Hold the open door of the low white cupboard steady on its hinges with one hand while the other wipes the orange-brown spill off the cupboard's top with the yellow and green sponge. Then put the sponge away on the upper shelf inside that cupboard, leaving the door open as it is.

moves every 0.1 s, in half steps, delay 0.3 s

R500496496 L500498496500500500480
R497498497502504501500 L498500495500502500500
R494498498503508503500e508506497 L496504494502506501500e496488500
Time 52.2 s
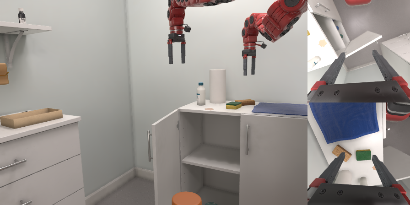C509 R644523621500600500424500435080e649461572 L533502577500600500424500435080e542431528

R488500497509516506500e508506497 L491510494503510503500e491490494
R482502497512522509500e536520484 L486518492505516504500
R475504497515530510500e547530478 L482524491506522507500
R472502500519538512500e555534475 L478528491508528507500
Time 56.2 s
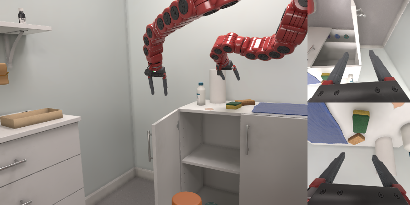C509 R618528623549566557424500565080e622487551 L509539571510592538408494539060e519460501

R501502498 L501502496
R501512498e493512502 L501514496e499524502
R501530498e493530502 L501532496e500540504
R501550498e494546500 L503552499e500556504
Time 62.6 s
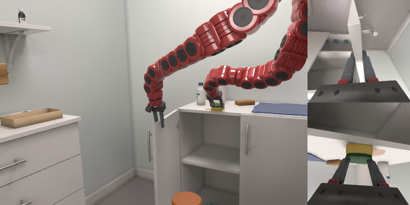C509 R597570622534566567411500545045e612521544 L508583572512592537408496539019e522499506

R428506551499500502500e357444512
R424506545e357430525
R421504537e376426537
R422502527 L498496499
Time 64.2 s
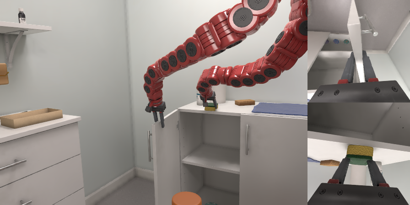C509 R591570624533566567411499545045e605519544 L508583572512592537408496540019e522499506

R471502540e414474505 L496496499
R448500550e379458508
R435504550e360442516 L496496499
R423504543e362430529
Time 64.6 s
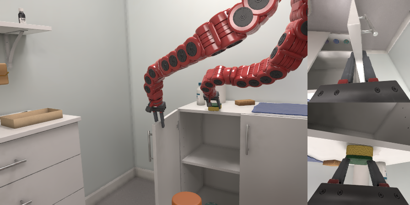C509 R593570626533566567411499545045e604518545 L508583572512592537408496539019e522499506

R420502535
R423498525 L498496499
R440482517
R460466510
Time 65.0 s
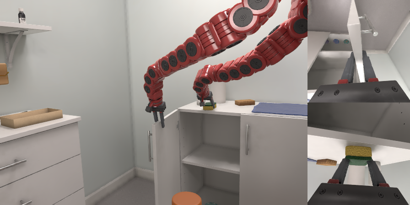C509 R584571633536566566412501547046e585510548 L508583572512592537408496539019e522499506

R484442496e485464490
R491416479
R494408467 L500496496
R495418464 L501496496
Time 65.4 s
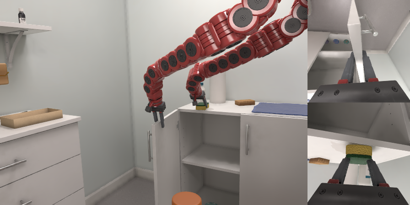C509 R576568635534566567411501545045e578504550 L508583572512592537408496540019e522499506

R494442472500500500500 L499496497
hold
R499484491
L499496497
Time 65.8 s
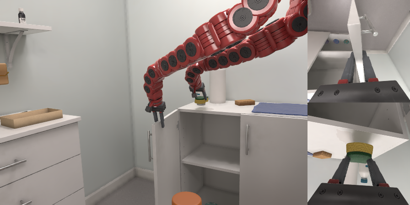C509 R575556631533567567411500545045e577497544 L508583572512592537408496539019e522499506

hold
hold
hold
hold
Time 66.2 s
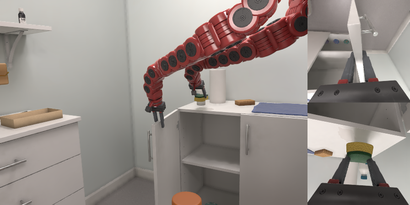C509 R574555630533567567410500545045e577496543 L508583572512592537408496540019e522499506

hold
R506496496
hold
hold
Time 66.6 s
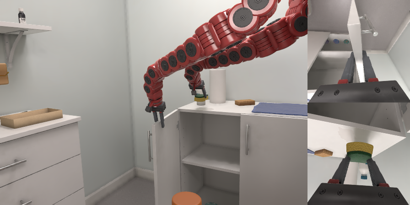C509 R574555630533567567411500545045e577496543 L508583572512592537408496539019e522499506

hold
hold
R500498494 L499496497502500505540
R498500488 L499496497502500505540
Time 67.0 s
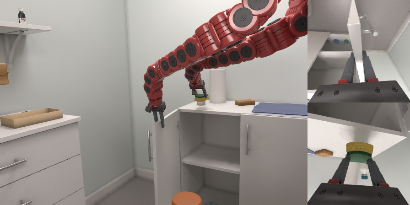C509 R575554630533567567411500545045e577496542 L508583572512592537408496539019e522499506

R495502481 L499496497502500505540
R491502475500498500500 L501498498501500503528
R489506468e493502476
R487508463e490500470 L503494499
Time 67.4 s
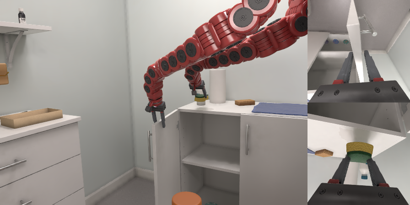C509 R574555629533567567411500545045e577496542 L508582572511592537408495539046e522499505

R484510455500498500500 L503482497
R479510451 L504466495
R475512443500496500500 L505440493
R474512440501496498500 L501422486e490456477
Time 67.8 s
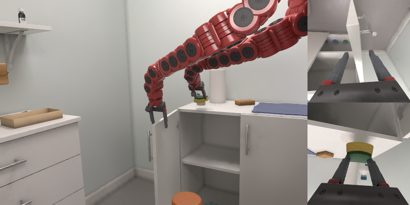C509 R572556624533567567410500544045e576496537 L507582572510592537408494539060e522499505

R475514438501496498500 L487416463
R474516436 L468426434
R475516438500496500500 L450448405
R476512441 L439468388498502499500
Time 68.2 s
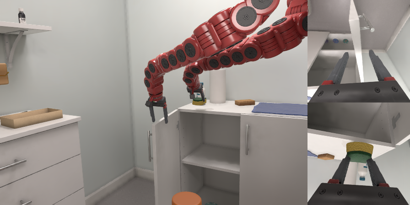C509 R568558616531566568409500542045e574497530 L508573570510592538408494539060e521494501

R478510448 L434482379
R480508453500498500500 L432490378
R481508460500498500500 L435492386498502499500
R485506466 L442492397
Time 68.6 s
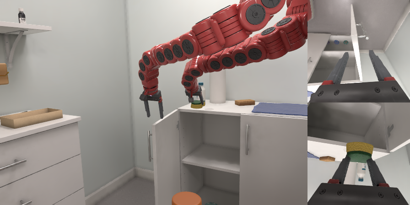C509 R564561607531566569409500540045e573498523 L499567556510592537408494540060e515488488

R491504473500498500500 L455492418
R495504481 L467494437
R499502487 L481496460
hold
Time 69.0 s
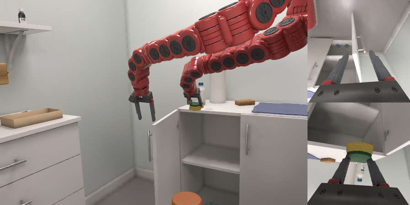C509 R561562602530566569408500539045e571499519 L490566540510592537409494540060e509486475

hold
hold
hold
hold
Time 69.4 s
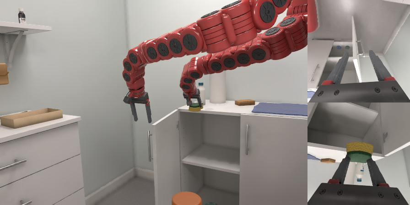C509 R560563600530566569408500539045e571499517 L487566535511592537409494540060e508486471

hold
hold
R503498503 L504498501
hold
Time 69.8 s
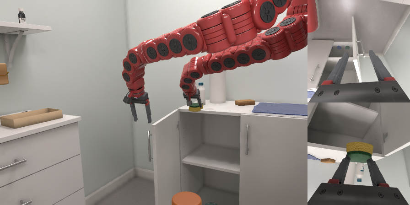C509 R560563600530566569408500539045e571499517 L487566535511592537409495540060e508486471

hold
hold
hold
hold
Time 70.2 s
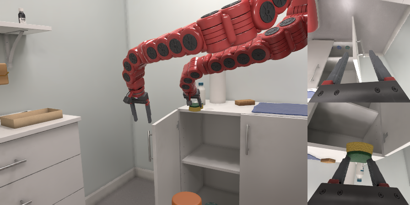C509 R561563601530566569408500539045e571500518 L487566535511592537409495540060e508486471

R503502499e498504499 L504502500e499504504
R503512499e498514499 L504510500e499514504
R503524499e497526501 L504524500e499526504
R503538499e499542502 L503536499e500542504
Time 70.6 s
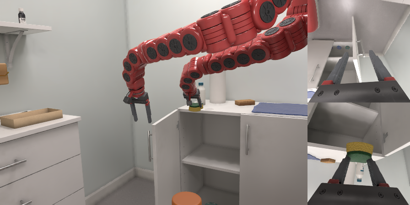C509 R561563601530566569408500539045e571500518 L487566535511592537409494540060e508486471

R503550499e501554503 L503550499e500554506
R503564499e500566504 L502562501e500564506
R503566499e500568504 L502564501e500566506
R502562501e500566504 L503562499e500564506
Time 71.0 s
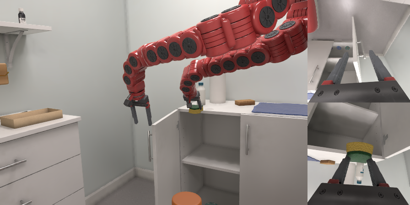C509 R561568600530566569408500539045e571504518 L487571535511592537409495540060e508491472

R504558501e501562503 L503558499e500560504
R504556501e501560503 L503556499e500560504
R503558499e501562503 L503556499e500560504
R503552499e499558502 L503550499e500556504
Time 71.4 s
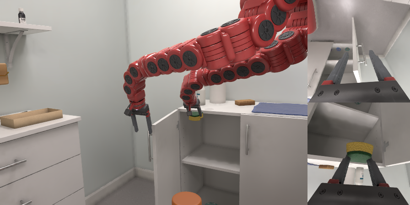C509 R560578600530566569408500539045e571514518 L487581535511592537409495540060e508500472

R503550499e499556502 L503550499e500556504
R503548499e500554500 L503548499e500554504
R503550499e499556502 L503550499e500556504
R502550501e499556502 L503550499e500556504
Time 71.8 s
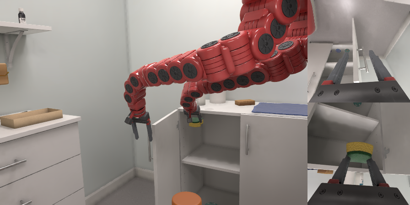C509 R561587600530566569408500539045e571523518 L487589535511592537409495540060e508509472

R502554501e499560502 L502554501e500560504
R502556501e499562502 L502556501e500562504
R503562499e501566503 L502560501e500566504
R503558499e501562503 L503558499e500562504
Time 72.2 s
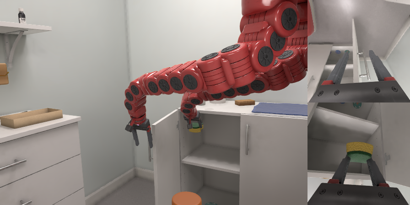C509 R561595600530566569408500539045e571531518 L487597535511592536409495540060e508517472

R503550499e502556501 L503550499e501556503
R502550501e500556500 L503550499e501556503
R503554499e500560500 L503554499e499560502
R503562499e499566502 L503560499e500564504
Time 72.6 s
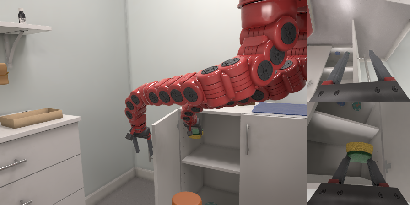C509 R561604600530566569408500539045e571540518 L487607535511592537409495540060e508526472

R502560501e501564503 L503558499e500562504
R502556501e499560502 L502554501e500560504
R502548501e500554500 L503548499e501556503
R503540499e499546497 L503540499e501550503
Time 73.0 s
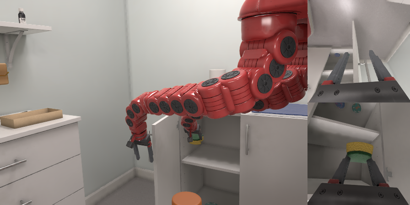C509 R561613600530566569408500539045e571549518 L487615535511592537409495540060e508535472

R503528499e499536497 L503528499e501538503
hold
hold
hold
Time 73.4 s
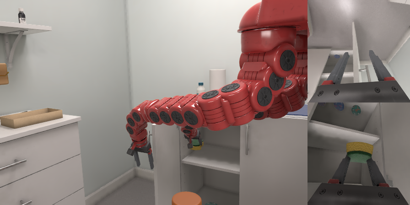C509 R561620600530566569408500539045e571556518 L487622535511593536409495540060e508542472

hold
R504500501
R514508508
R530518516
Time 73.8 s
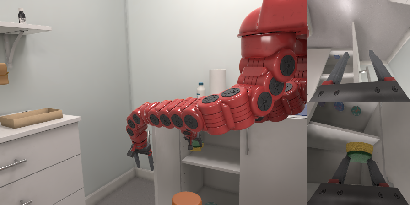C509 R561620600530566569408500539045e571557517 L487623535511593536409495540060e508543472

R555534528
R578550542
R597562554
R609570563
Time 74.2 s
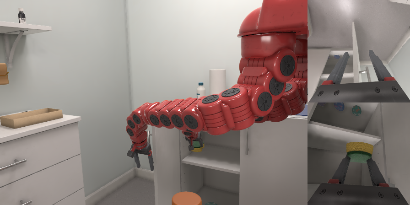C509 R564623602530566569408500539045e572558519 L487623535511592537409495540060e508544471

R619576564
R622578568501498503500
R620578565
R616576565
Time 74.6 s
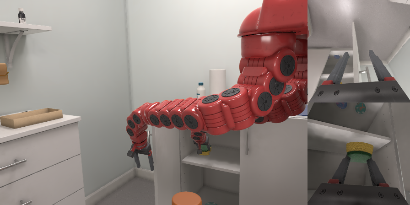C509 R579633611530566569408501539045e579563525 L487623535511592537409494540060e508544471

R605572561
R588568554
R564562545
R547556538
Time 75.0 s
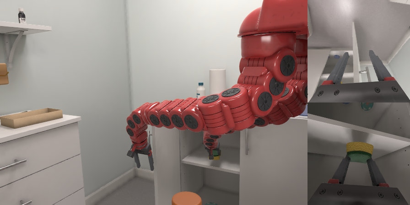C509 R596645621529565570408500539045e590572534 L487623535511592537409494540060e508544471

R534550529
R526544521499500502533
R512528513
R505512509
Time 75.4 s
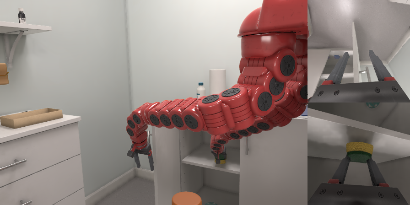C509 R605654628530565569408500539045e602583541 L487623535511592537409494540060e508544471

R502502505500498500500
hold
hold
R501498498
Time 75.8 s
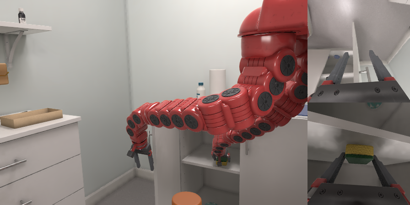C509 R606658630529566569408499539078e604586544 L487623535511592537409494540060e508544471

hold
hold
hold
hold
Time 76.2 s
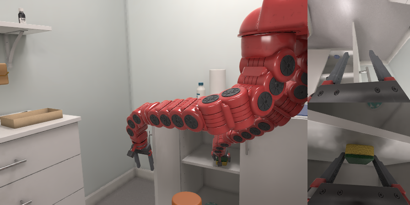C509 R607658630529566569408500538078e604586544 L487623535511592537409494540060e508544472

R499496497
R497496497
hold
hold
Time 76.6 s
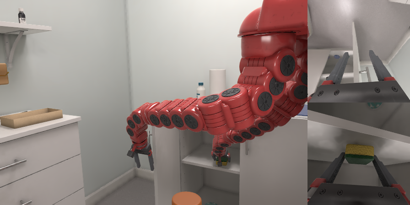C509 R607658630529566570408500538078e604586544 L487623535511592537409495540060e508544472

hold
hold
R503486488500502500500
R503474477e504486478
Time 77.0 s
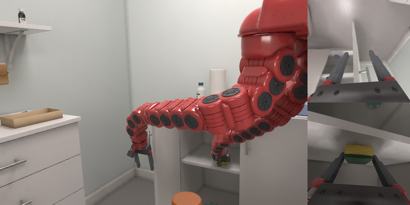C509 R606658630529566570408500538078e604586544 L487623535511592537409495540060e508544471

R494460465498502499500e502476468
R489448463e483460461
R474436457500500500500e452446448
R454426443
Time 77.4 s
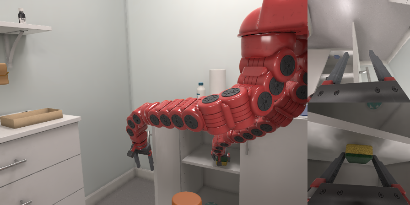C509 R606656627529566569408500539078e605585541 L487623535511592537409495540060e508544471

R447426432
R450440435e421432439
R469456447501504498500e435438459
R477468461e438434484
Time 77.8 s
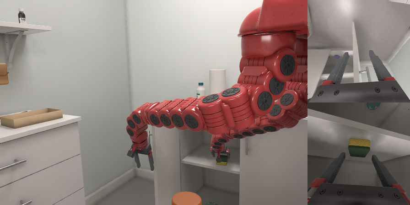C509 R601646620528566569408499538078e595575532 L487623535511592537409495540060e508544472

R481474467e438428505
R476476469e445422515 Le499502502
R469478469e452422524 Le499502504
R467476470e459426527
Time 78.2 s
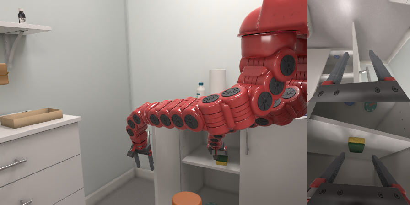C509 R597640613530565569408500540078e585565527 L487623535511592537409495540060e508543471

R472480478499496502500e476440523
R479484487
hold
hold
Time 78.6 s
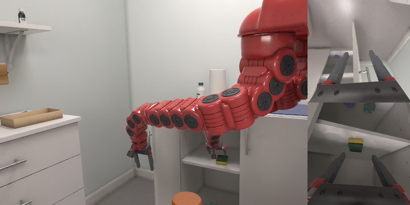C509 R592637608530566569408500540078e579553529 L487623535511592537409495540060e508543471

hold
hold
hold
hold
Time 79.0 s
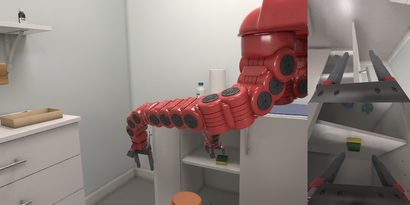C509 R591636608529566569408499539078e578551530 L487623535511592537409495540060e508543472

hold
hold
hold
hold
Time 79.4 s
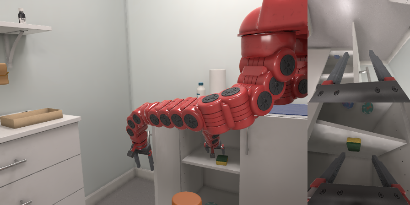C509 R591636608529566569408499539078e578551530 L487623535511592537409495540060e508543472

hold
hold
hold
hold
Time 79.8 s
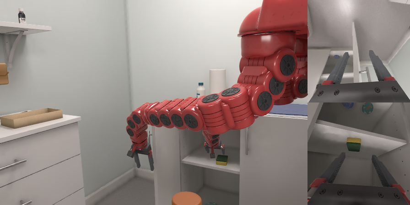C509 R591636608529566569408500539078e578551530 L487623535511592537409495540060e508543472

hold
hold
hold
hold
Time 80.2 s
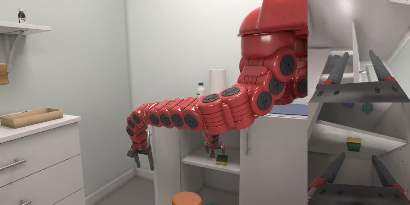C509 R591636608529566569408500539078e578551530 L487623535511592537409495540060e508543472

hold
hold
hold
hold
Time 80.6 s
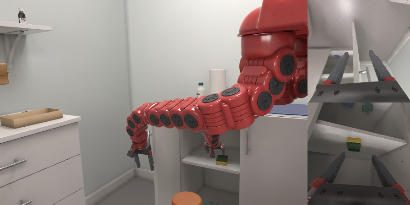C509 R591636608529566569408500539078e578551530 L487623535511592537409495540060e508543472

done
